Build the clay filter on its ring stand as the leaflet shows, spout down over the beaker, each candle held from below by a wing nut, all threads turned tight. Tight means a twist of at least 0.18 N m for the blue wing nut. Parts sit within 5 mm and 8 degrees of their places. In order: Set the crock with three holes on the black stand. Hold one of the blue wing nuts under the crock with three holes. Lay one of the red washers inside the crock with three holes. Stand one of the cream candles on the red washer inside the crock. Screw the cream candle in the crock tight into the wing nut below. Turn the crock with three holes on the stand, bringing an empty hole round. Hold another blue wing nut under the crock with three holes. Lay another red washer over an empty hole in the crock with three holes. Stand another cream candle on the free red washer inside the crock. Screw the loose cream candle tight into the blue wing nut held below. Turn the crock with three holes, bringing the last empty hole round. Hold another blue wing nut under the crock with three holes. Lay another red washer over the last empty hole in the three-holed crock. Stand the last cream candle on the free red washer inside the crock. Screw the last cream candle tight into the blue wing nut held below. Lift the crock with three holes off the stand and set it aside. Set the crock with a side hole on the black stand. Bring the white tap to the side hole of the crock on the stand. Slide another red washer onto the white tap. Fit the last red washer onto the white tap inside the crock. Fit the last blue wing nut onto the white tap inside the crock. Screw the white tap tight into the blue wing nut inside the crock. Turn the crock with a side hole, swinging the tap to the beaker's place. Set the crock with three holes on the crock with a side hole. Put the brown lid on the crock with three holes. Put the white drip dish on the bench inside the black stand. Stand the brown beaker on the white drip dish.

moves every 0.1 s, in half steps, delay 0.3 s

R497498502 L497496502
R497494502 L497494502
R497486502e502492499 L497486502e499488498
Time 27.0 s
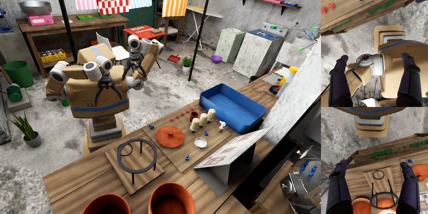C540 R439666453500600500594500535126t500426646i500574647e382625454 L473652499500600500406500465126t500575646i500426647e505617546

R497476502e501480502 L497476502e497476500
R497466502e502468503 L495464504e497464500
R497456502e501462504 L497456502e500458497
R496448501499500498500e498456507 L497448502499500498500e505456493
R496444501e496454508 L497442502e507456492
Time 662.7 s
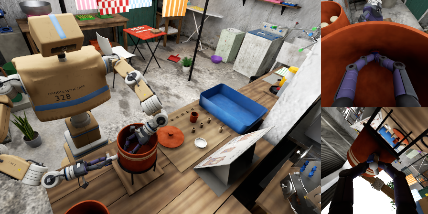C540 R458681361591493541467547582014t500483646i500513646e341667354 L477675370435570470458500591000t500507645i500493646e482621439

R500498503600492545500
R500498503602494547500 L500496508
R500498503602494547500
R499498504602492547500
R499498504602492544500
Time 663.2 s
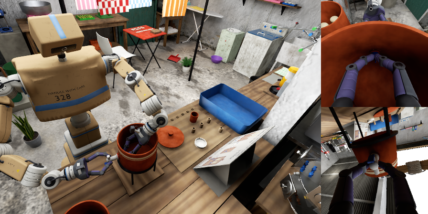C540 R458681361591493541461451578014t500483645i500513646e342671357 L477676370435570470458500591000t500507645i500493646e482621439

R500496503599494544500
R500496503600494545500
R499496504600492545500
R499498504600492545500e517504508
R500496503599494544500 L499496507
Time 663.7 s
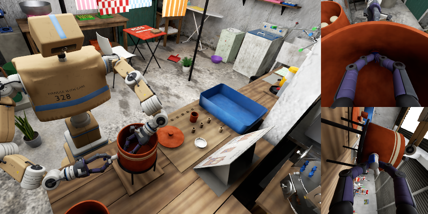C540 R458681361591494541492400502013t500484645i500514646e344676361 L477676370435570470458500591000t500507645i500493646e482621439

R500496503600494545500
R499496504599492544500 L499496507
R499496504602492544500
R500496503600494545500
R497496503592494543500
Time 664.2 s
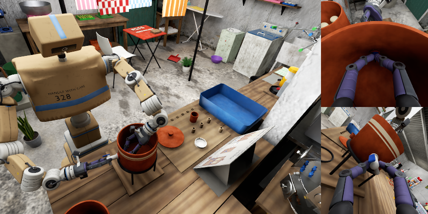C540 R458681361591494541533451420013t500484645i500514647e348678364 L477675370435570470458500591000t500507645i500493646e482621439

R497496503560496527500
hold
hold
hold
Rt500514495i500478490
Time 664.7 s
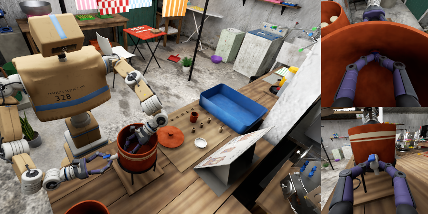C540 R458681361591493541541518411013t500484645i500514647e352679367 L477676370435570470458499591000t500507645i500493646e482621439

Rt500501500i500499500
Rt500498500i500502500
Rt500496500i500504500
Rt500493499i500509499
Rt500491500i500509499
Rt500495500i500506499
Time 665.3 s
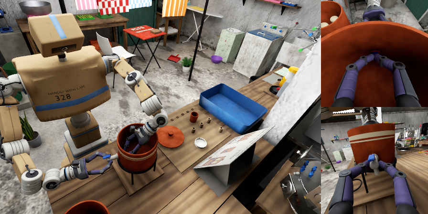C540 R458681361591493541541517411018t500481646i500516647e351679367 L477676370435570470458500591000t500507645i500493646e482621439

Rt500500501i500502500
R490498499
R473500491
R460500487493500496500
R456498486479502491500
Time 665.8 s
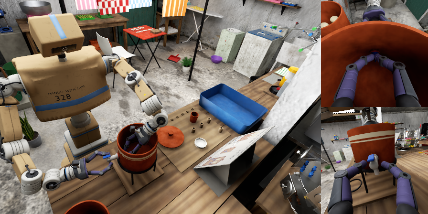C540 R458681361591493541541517411033t500475646i500524646e351679367 L477676370435570470458500591000t500507645i500493646e482621439

R466498490454504481500
R480498495424504467500
R493498499404506456500
R499496501397506452500
R500496506398506453500
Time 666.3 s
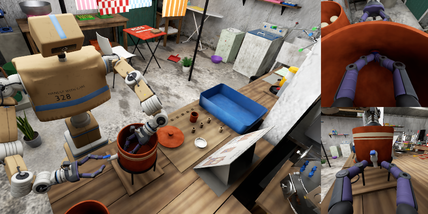C540 R449682357591494540540492409032t500476646i500524646e343680364 L477675370435570470458500591000t500507645i500493646e482621439

R499496504397508455500
R499496504395508453500
R499496504395508453500
R500498503395508453500
R500498503398508453500
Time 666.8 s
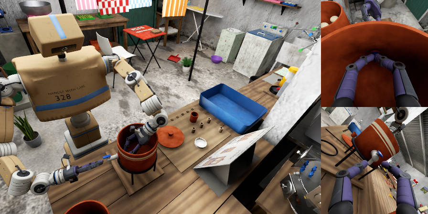C540 R449682357591494541514412455032t500476646i500524646e338677361 L477676370435570470458500591000t500507645i500493646e482621439

R500496503395508453500
R497496503395508453500
R499496504397506455500
R500498503397508455500
R500498503398508453500
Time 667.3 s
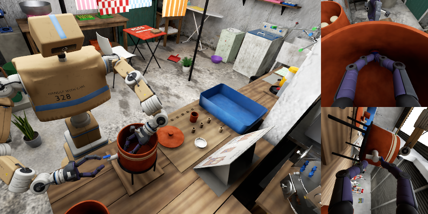C540 R449682357591493541474415546032t500476646i500524646e335674357 L477676370435570470458500591000t500507645i500493646e482621439

R499496504397508452500
R499496504395508453500
R500496503395508453500
R499498501398508456500
R500498503400508455500e507476487
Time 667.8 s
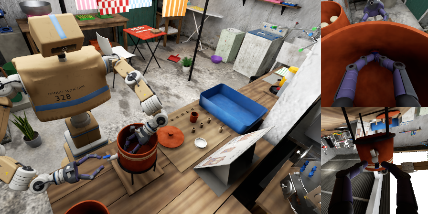C540 R449682357591493541459501591032t500476646i500524646e333669354 L477676370435570470458500591000t500507645i500493646e482621439

R500496503398508453500
R500496503395508453500
R499498504397508455500
R499498504400506455500
R500496503398506453500
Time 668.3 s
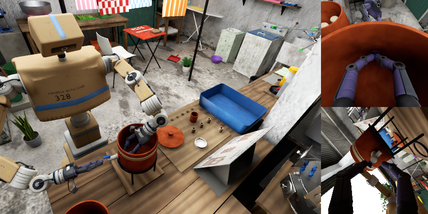C540 R449682357591493541484586549032t500476646i500524646e333663351 L477676370435570470458500591000t500507645i500493646e482621439

R502496504395508453500
R500498503395508453500
R500498503398508453500
R506496505411506460500
R514494511440504473500
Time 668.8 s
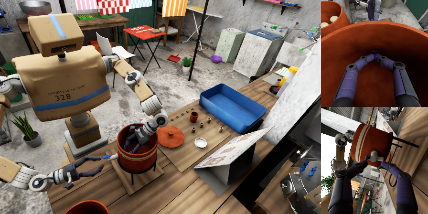C540 R449682357591494541527583452032t500476646i500524646e335659349 L477675370435570470458500591000t500507645i500493646e482621439

R524494515464502483500e537494502
R536494520e545496504
R537494519496500499500e544498506
R532494516e534500508
R519496512t500505500i500495500e524500506
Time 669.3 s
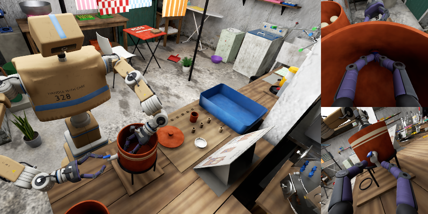C540 R454682359591493541540542419032t500476646i500524646e342657348 L477676370435570470458500591000t500507645i500493646e482621439

hold
Rt500505500i500495500
Rt500505500i500495500
Rt500505500i500495500
Rt500500499i500495500
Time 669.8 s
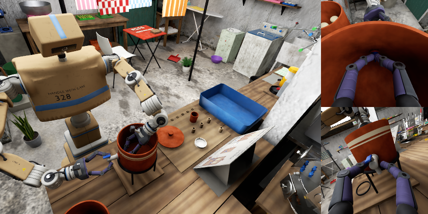C540 R458681361591493541540542419024t500480646i500520646e346656349 L477676370435570470458500591000t500507645i500493646e482621439

Rt500502499i500499499
Rt500513495i500484493
Rt500524490i500471485
Rt500530484i500462477
Rt500528485
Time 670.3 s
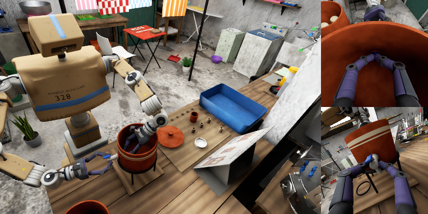C540 R458681361591493541540542419019t500481646i500516646e346656349 L477676370435570470458500591000t500507645i500493646e482621439

Ri500462477
hold
hold
R500498503540498519500
R500498503580494537500
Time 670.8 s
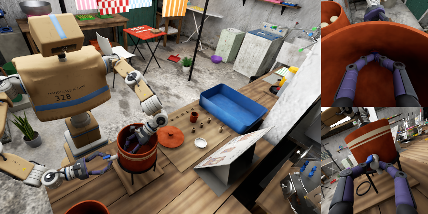C540 R458681361591493541540542419014t500485645i500515646e346656349 L477676370435570470458500591000t500507645i500493646e482621439

R499496501600494545500
R500496503599494544500
R500498503600494545500
R500498503600492545500
R500496503597492545500
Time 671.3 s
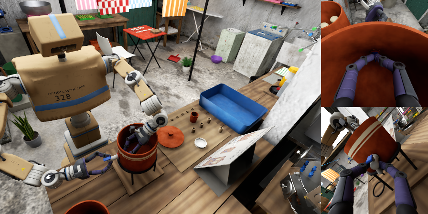C540 R458681361591493541526586456014t500485645i500515646e344659350 L477675370435570470458500591000t500507645i500493646e482621439

R500496503597492545500 L499498507
R500498503600494545500
R500498503600494545500
R500498503599494544500
R500498503599492544500
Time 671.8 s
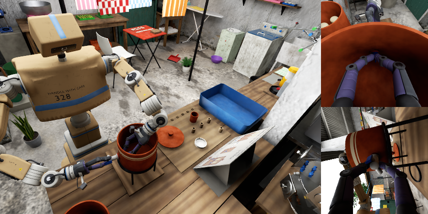C540 R458681361591493541487589543014t500485645i500515645e342664352 L477676370435570470458500591000t500507645i500493646e482621439

R500498503599492544500
R500498503597494545500
R500500503600494545500
R499500504600492545500
R499498504599492544500
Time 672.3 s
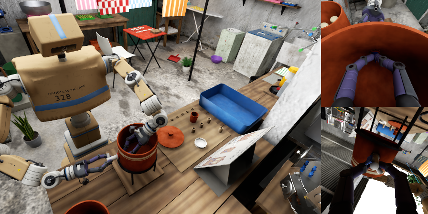C540 R458681361591493541460513591014t500485645i500515645e341669355 L477676370435570470458500591000t500507645i500493646e482621439

R499498504599492544500
R499498504600492545500
R499498504599492544500
R499498504599492544500
R499498504599492544500
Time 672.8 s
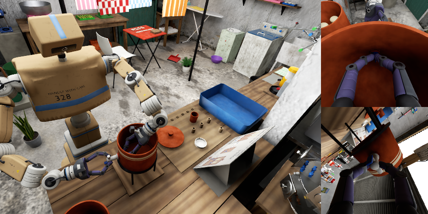C540 R458681361591493541469424557014t500485645i500515646e343673358 L477676370435570470458499591000t500507645i500493646e482621439

R499496504599492544500
R499496504599494544500
R499496504599494544500 L497496506
R499496504599492544500
R499496501599492544500
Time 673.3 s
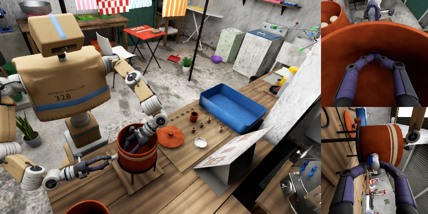C540 R458681361591493541510408463014t500485645i500516646e346677362 L477676370435570470458499591000t500507645i500493646e482621439

R499496501599494544500e517500505
R499496501599494544500
R499496501596494544500
R499496501575494535500
R499496501554496524500
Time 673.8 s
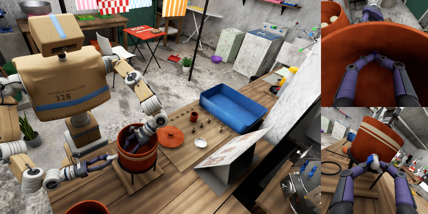C540 R458681361591493541539481410014t500485645i500515646e350679366 L477676370435570470458500591000t500507645i500493646e482621439

R499496501542498517500 L496496507
R499498501540498519500
R499498501540498519500
R499498501539498517500
R497498503524498512500
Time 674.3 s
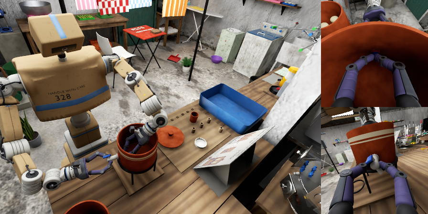C540 R458681361591493541541532415014t500485645i500515646e353679367 L477676370435570470458500591000t500507645i500493646e482621439

hold
R499498501
hold
hold
hold
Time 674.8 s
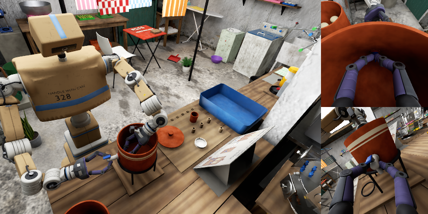C540 R458681361591494541538553424014t500485645i500515646e354679368 L477676370435570470458500591000t500507645i500493646e482621439

R499498501510500504500
R499498501517500508500
R499498501521500509500
R499498501521500509500
hold
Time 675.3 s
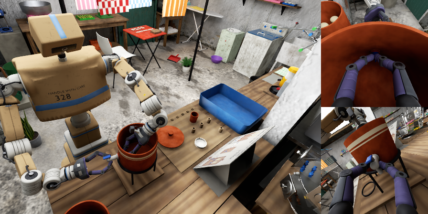C540 R458681361591493541537558428014t500485645i500515646e354680368 L477676370435570470458500591000t500507645i500493646e482621439

hold
hold
R497496503500500500500
hold
Rt500526486i500461475
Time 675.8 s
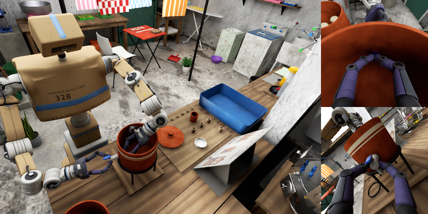C540 R458681361591493541535566433014t500485645i500515646e354680369 L477676370435570470458500591000t500507645i500493646e482621439

hold
R497496503500500500500
hold
hold
hold
Rt500519491i500471485 Lt500482490i500528483
